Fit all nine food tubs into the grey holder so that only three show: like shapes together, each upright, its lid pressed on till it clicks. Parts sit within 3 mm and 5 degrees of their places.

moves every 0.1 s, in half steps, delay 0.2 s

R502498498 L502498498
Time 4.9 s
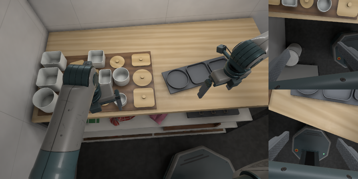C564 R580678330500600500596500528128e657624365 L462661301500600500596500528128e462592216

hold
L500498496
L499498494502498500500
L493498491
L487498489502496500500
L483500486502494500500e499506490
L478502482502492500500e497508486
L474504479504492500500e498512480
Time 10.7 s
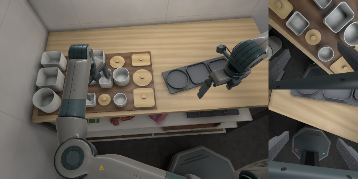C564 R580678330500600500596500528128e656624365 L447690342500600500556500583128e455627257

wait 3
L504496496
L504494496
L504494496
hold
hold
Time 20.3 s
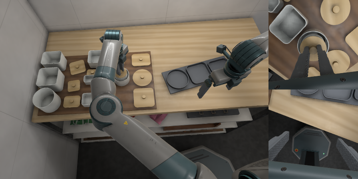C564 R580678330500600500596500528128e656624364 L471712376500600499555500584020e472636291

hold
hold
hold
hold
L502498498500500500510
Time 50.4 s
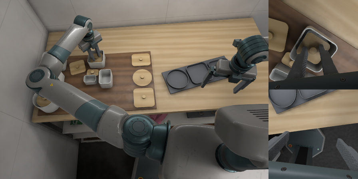C564 R586678334500600500598500478128e670623337 L432719409500600500574500567031e404648328

L502444496
L497432494
L485432490500494500500
L461444484500488500500
L434460475500482500500
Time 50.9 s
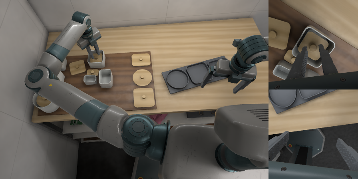C564 R586678334500600500598500478128e670623337 L431710409500600500574500567031e403646328

L411482467500476500508
L395504461500474500500
L392528459500472500500
L397552461500474500500
L415568467500478502500
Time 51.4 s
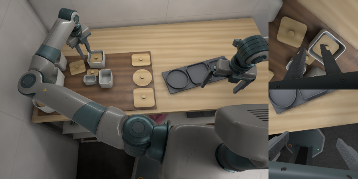C564 R586678334500600500598500478128e670623337 L416706404501600500564500577039e398644319

L440576476500482502500
L461570484
L481556490
L493534493
L498516496
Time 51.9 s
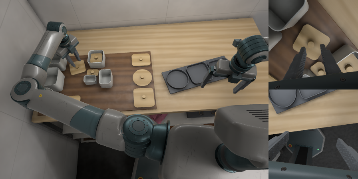C564 R586678334500600500598500478128e670623337 L401719399500600499553500585039e396645314

hold
hold
hold
L502504498
L502512498
L502516498
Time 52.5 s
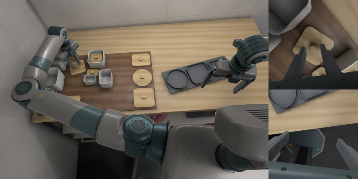C564 R586678334500600500598500478128e670623337 L401723398500600500552500585039e396645314

L502516498
hold
hold
hold
L500498498502500500461
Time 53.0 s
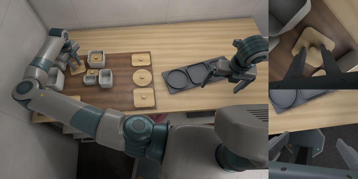C564 R586678334500600500598500478128e670623337 L401726398500600500553500585039e396646314

hold
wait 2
L500496496
L500488496
L502476496500500500500
L502452498
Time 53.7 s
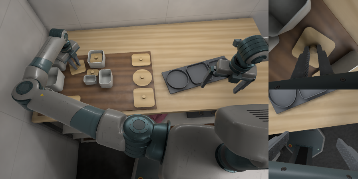C564 R586678334500600500598500478128e670623337 L401726398500600500552500585020e396646314

L504430498
L514412501500504500500
L527406507500508500500
L551412515500516500500
L572426524500520500500e516494540
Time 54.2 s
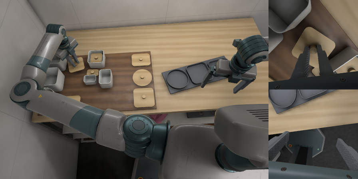C564 R586678334500600500598500478128e670623337 L402715399500600500553500585020e396644313

L595448530500526500500e521498552
L607468535500528500500e528502563
L605490533500528500500e528508559
L593504530500526500500
L566514521500520500500
